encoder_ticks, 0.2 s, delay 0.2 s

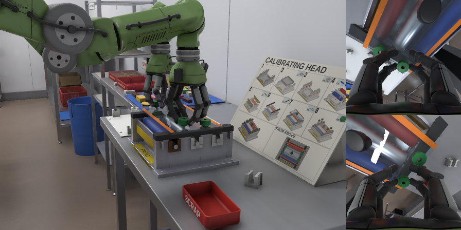R joints -12 -25 82 43 137 124 -155, 470 -115 124, 0 0 -100, 55 -84 0, 22, tips 18 -19 146, 18 19 147, -18 20 147, -18 -20 146. L joints -17 2 25 90 109 160 160, 468 80 124, -1 0 -100, -83 -56 1, 22, tips 19 19 147, 18 -19 147, -18 -21 147, -18 19 146. Torso joints 847. Base. Camera 98 -925 381, 36 89 -27, 93 -38 0
1912,1760,2985,2537,3604,3459,290,22,18,-19,146,18,19,147,-18,20,147,-18,-20,146,1857,2076,2330,3067,3293,3871,3866,22,19,19,147,18,-19,147,-18,-21,147,-18,19,146,847,0,0,2048

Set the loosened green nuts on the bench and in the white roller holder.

1913,1753,3022,2529,3582,3498,256,22,18,-19,146,18,19,147,-18,12,144,-18,-10,144,1857,2029,2453,3005,3240,3928,3813,22,19,19,147,18,-19,147,-18,-11,144,-18,11,144,847,0,0,2048
